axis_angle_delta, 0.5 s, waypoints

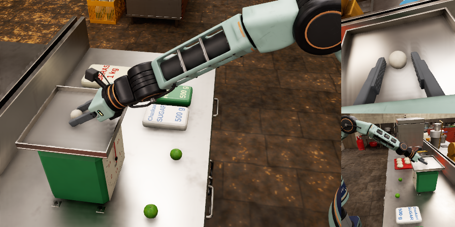R 900 -1 242, 84 0 -55, 0 -100 0, 46. Camera 566 616 791, 11 -77 -63, -99 -14 1

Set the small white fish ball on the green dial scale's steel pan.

position: -0.6 0.0 0.9; rotation: -0.90 0.37 -0.23 0.1; gripper: 4.6
